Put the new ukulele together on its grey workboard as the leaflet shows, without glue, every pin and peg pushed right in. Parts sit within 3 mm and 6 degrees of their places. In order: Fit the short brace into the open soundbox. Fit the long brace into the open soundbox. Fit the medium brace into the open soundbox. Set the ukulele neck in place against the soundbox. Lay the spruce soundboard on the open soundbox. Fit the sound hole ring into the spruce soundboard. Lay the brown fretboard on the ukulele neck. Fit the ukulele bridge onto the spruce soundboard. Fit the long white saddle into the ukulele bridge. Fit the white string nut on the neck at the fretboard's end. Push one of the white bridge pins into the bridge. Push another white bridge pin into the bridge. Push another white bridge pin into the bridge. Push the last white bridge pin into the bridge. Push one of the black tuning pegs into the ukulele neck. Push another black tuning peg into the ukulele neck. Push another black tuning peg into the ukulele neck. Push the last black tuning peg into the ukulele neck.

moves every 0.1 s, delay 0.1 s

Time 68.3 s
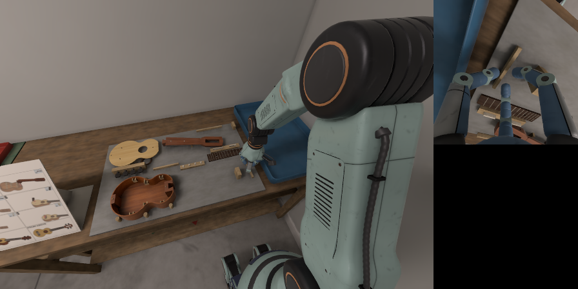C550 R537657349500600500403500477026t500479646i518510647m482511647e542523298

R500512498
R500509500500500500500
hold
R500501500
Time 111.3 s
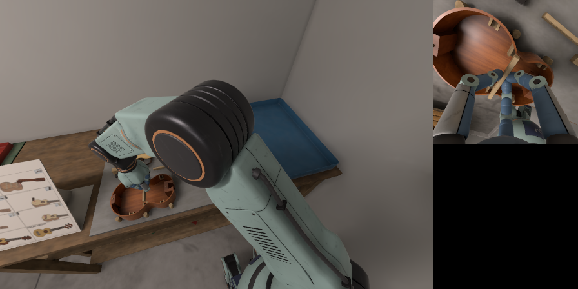C550 R430647320500600501597500524005t500486647i506506645m493506645e496536286

R501504499497500507500
R500503499497500506500
R500504499
R500506500
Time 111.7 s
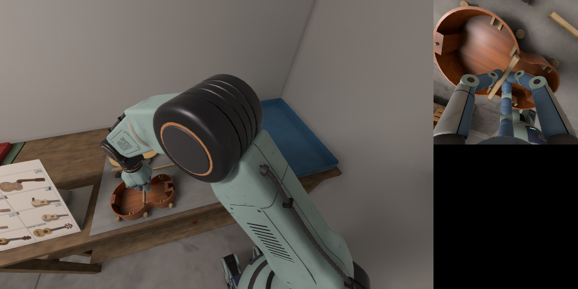C550 R430648319491599496597510524005t500486647i506506645m493506645e498535287

R500507500
R500507500
R500507500
R500506500
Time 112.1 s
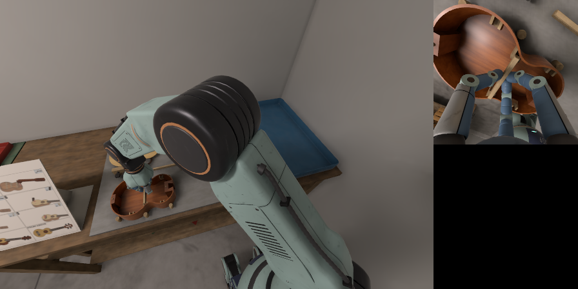C550 R430651319491599496597510524005t500486647i506506645m493506645e497536288

R500504500
hold
Rt500510496i494494496m506495496
Rt500511495i493494495m507494495
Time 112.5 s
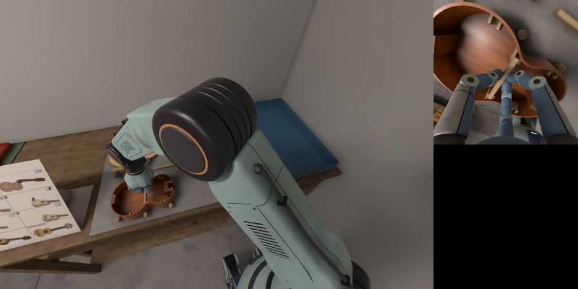C550 R430652319490599496597510524004t500487647i506506645m494506645e497536288

Ri492494495
Rt500507496i496496497m504496497
Rt500501498i504500500m497500500
Rt500497500i509503502m492503502
Rt500496500i509503502m491503502
Ri508503502m492502502
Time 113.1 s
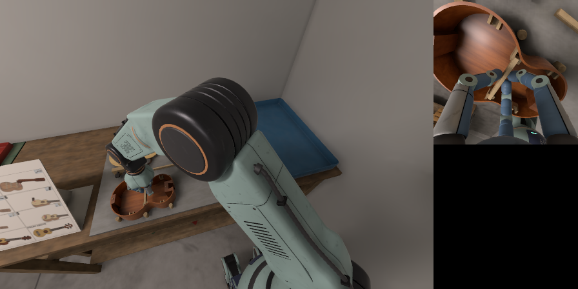C550 R430653319491599496597510524012t500484647i511507646m489507646e497537288

Ri503501501m497501501
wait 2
Rt500501500
R500499500
R500495500
R500492500
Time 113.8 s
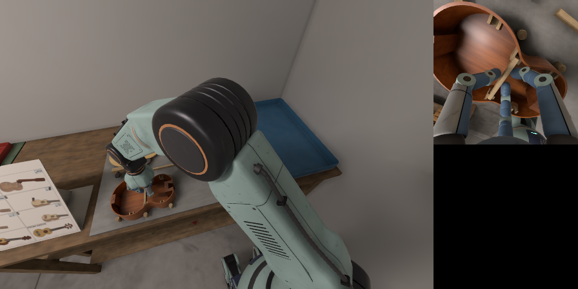C550 R430653319491599496597510524020t500483647i516509647m484509647e497536288

R500490500
R500491500
R500494500
hold
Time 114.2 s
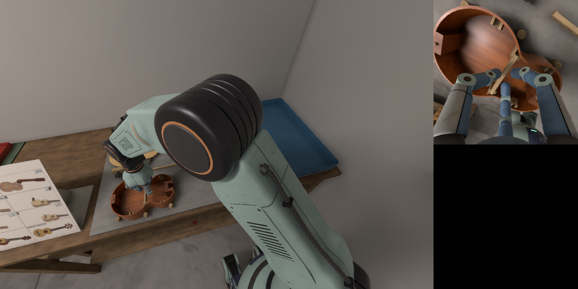C550 R430648319491599496597510524020t500483647i516509647m484509647e498535287

hold
hold
R503494504500498500500t500496500i503502500m497502500
R507488510501495500500
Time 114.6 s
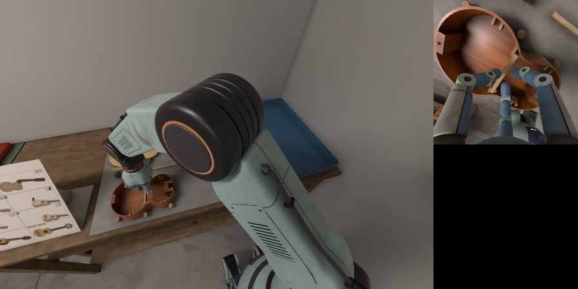C550 R430648319491599496596510524020t500483647i516509647m484509647e499535287

R515490524502489500500
R523496538503483500500
R528500548504479499500
R530500551504477499500
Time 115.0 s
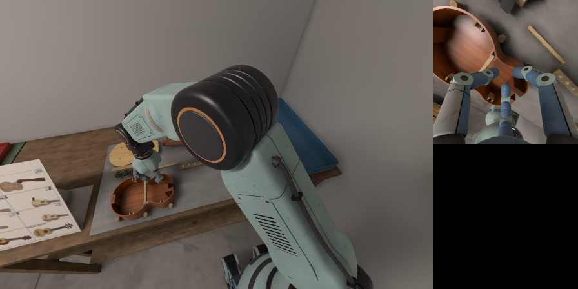C550 R439644334492600498588509547027t500479647i518511647m482511647e504534292

R532500552504476499500
R532500553505475499500
R532500553505475499500
R532500552504476498500
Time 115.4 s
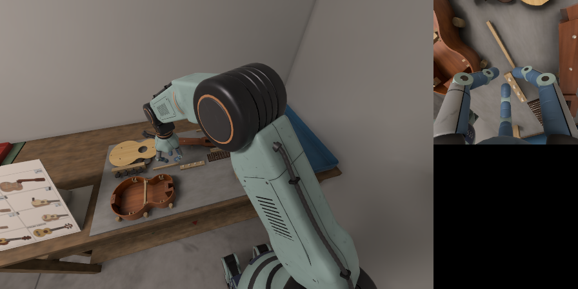C550 R452644355493600500568505573027t500479647i519511647m482511647e508536298

R531500552504476498500
R531500552504476498500
R531500552504476498500
R531500552504476498500
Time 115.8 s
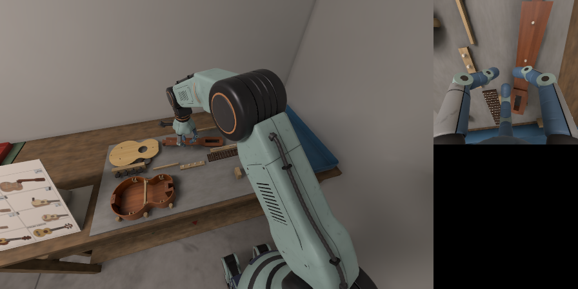C550 R466644378495600503537499593027t500479647i519511647m481511647e512543308

R531500552504476497500
R532500553504475497500
R532501553504475497500
R530504550504477497500
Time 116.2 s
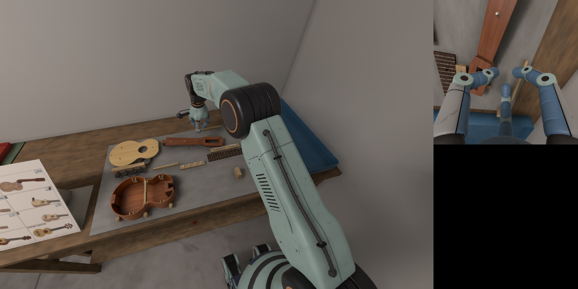C550 R481644401496600506500494600027t500479647i519511647m481511647e517554319

R524516540503481498500
R516528528502487498500
R508528515501493499500
R502520505501498500500
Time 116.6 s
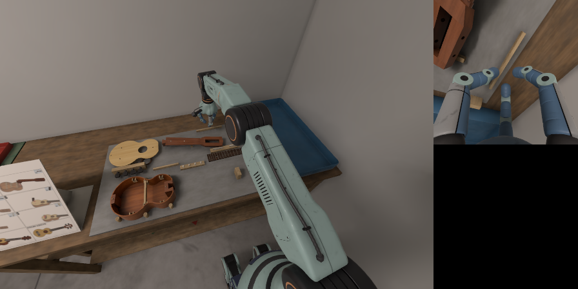C550 R490654416498600507474492596027t500479647i519511647m481511647e521577330

R500509501
R500503500
hold
hold
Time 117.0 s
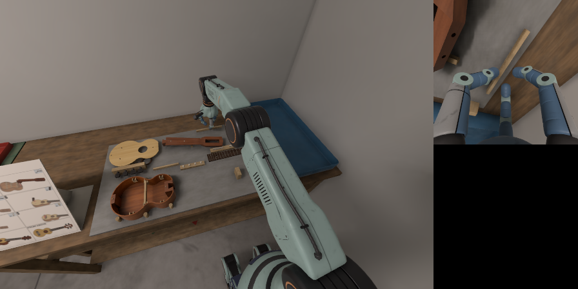C550 R490657417497600508474491596027t500479647i519511647m481511647e521577331

R498506499
R498512498
R499513499
R499510500
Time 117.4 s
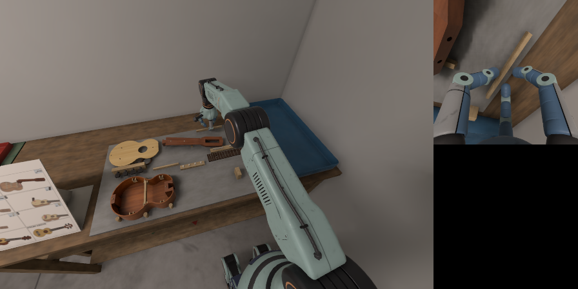C550 R490660416498600508474491596027t500479647i519511647m481511647e520578331

R500506500
hold
R500500500
hold
Rt500505500i495497500m505497500
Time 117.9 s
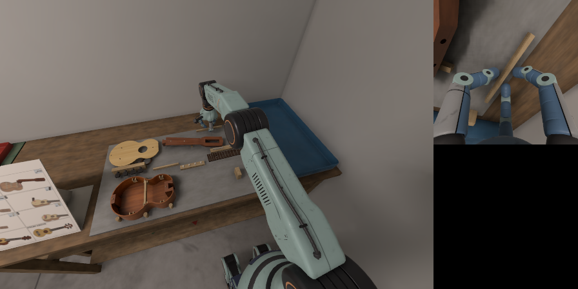C550 R490662416497600508474491596027t500479647i519511647m481511647e520579331

hold
Rt500505500i495497500m505497500
Rt500505500i494497500m505497500
Rt500505500i494497500m505497500
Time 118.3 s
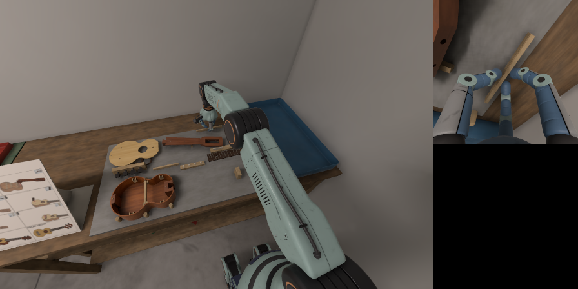C550 R490662416497600508474491596016t500484647i514508647m486508647e520579331

Rt500501499i494496499m506497499
Rt500500499i494495499m501499499
Ri494495499
Rt500504498i497498498m503497498
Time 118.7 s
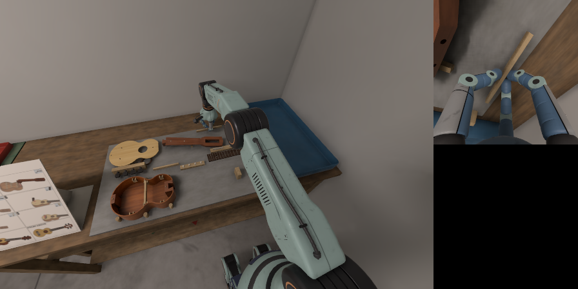C550 R490662416497600508474491596009t500484647i507505648m490507647e520579331

Rt500509496i494496495m509494495
Rt500512495i491493493m512492494
Rt500512495i491492493m511492494
R500499500m509493494
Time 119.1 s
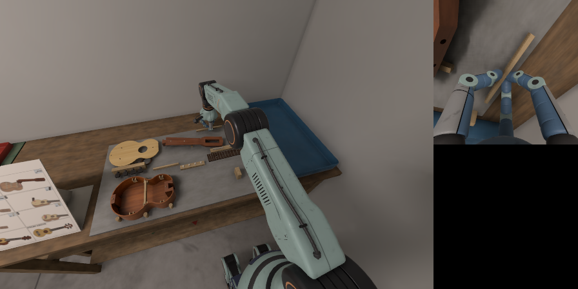C550 R490662416497600508475491596004t500486647i506505646m494505646e520579331

R500491500i490492492m510493493
R500481499
R499469498500499500500
R496462493500497500500
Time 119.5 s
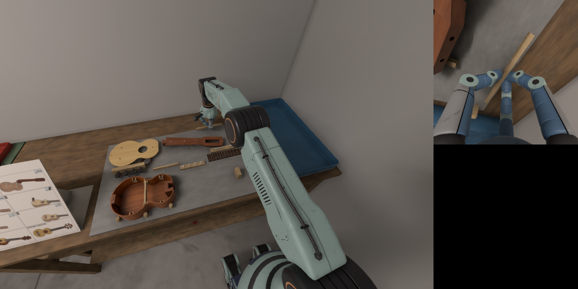C550 R490656416497600508474491596004t500486647i506505646m494505645e520577331

R485466477499491499500
R473477461499484499500
R467488452499479499500
R465496449499478499500
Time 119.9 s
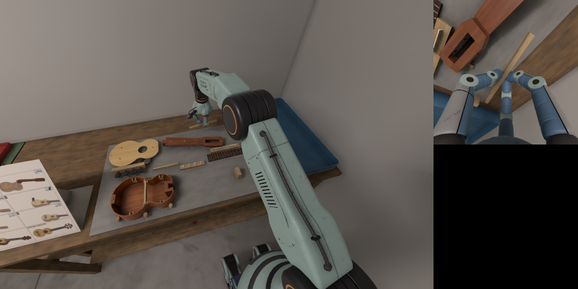C550 R481644404497600508457492590004t500486647i506505646m494505645e518561324

R464500448499478500500
R464501448499477500500
R464500448499477499500
R463500448499477500500
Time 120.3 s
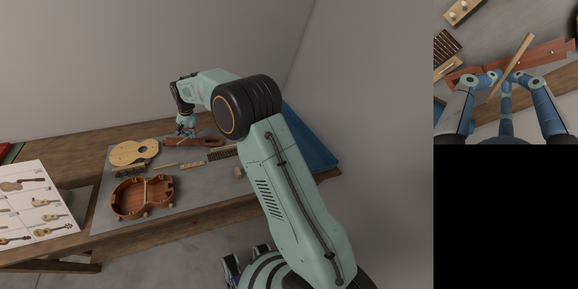C550 R465643381495600506429493570004t500486647i506505646m494505645e513547312

R463500448499477500500
R464500448499478500500
R464500448499478500500i490492493
R463500448499477500500
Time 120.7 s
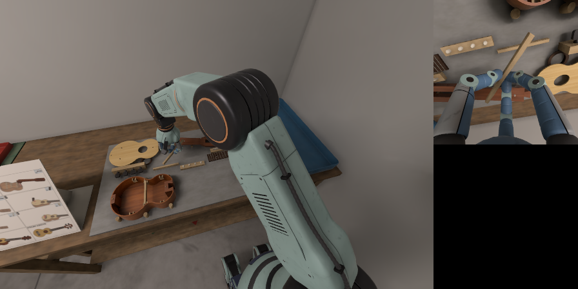C550 R447643355494600503408493538004t500486647i506505646m494505645e505539299

R464500448499477501500
R464500448499477501500
R464500448499478501500
R464500449499478501500
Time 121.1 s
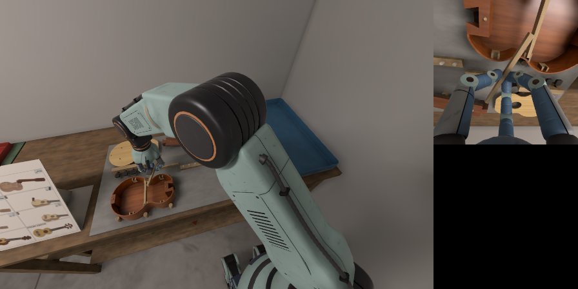C550 R432643335493600501401493508004t500486647i506505646m494505645e500537292

R467500453500479501500
R471501458500482501500
R480505472500488501500
R489509485499493501500
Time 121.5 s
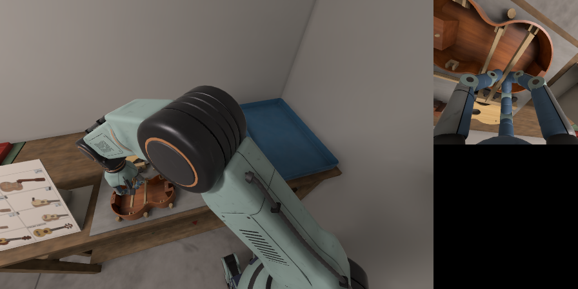C550 R418644315492600499403492478004t500486647i506505646m494505645e492538284

R496507494
hold
hold
hold
R500501500501500497500
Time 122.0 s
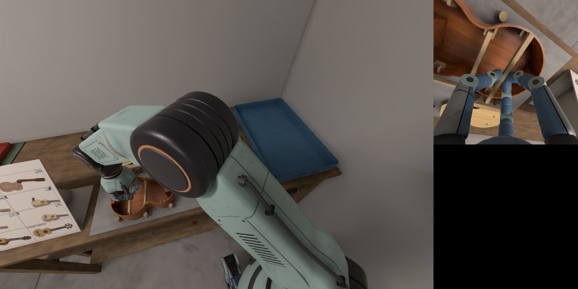C550 R417646313492600498404491475004t500486647i506505646m494505645e491539284

R499502500502501494500
R498503500502501492500
R498503500503501492500
R499503500503501493500
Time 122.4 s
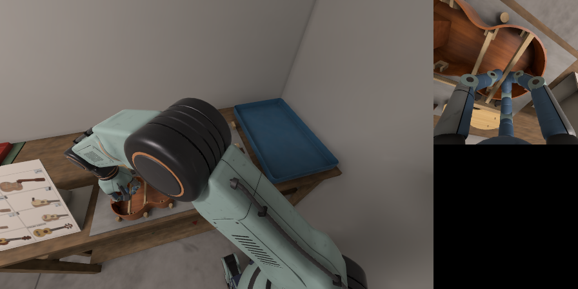C550 R417647313501600500403501476004t500486647i506505646m494505645e487543283

R499503500502501494500
R500504500
R500505500501500499500
R500506500
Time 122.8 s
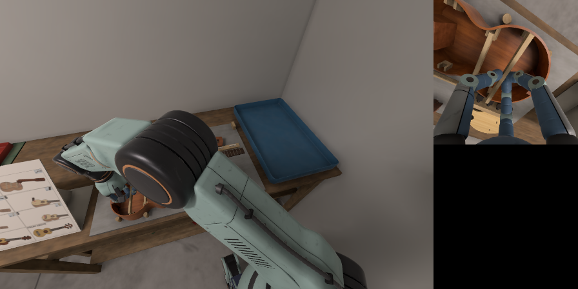C550 R417649313508600503403508477004t500486647i506505646m494505645e484546283

R500507500
R500507500
R500507500
hold
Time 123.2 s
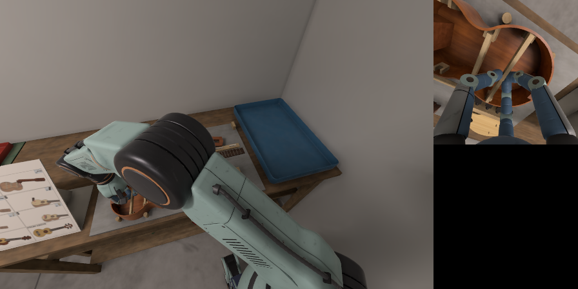C550 R417652313508600503403509477004t500486647i506505646m494505645e483547283

hold
hold
Rt500508496i492494495m507495496
Rt500503499i497498499m503498499
Rt500499500i501501500m499501500
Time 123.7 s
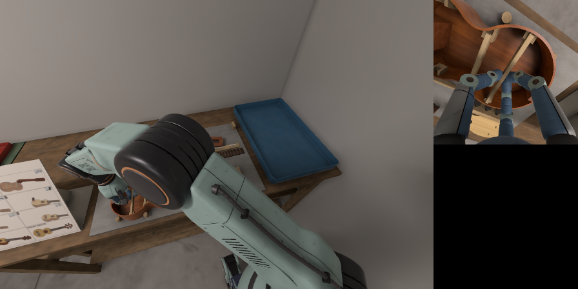C550 R417652313508600503403508477004t500486647i506505646m494505645e483547283

Rt500497500i503501500m497501500
Rt500495499i504502499m496502499
Rt500492499i510504500m490504500
Rt500496500i510504501m490504501
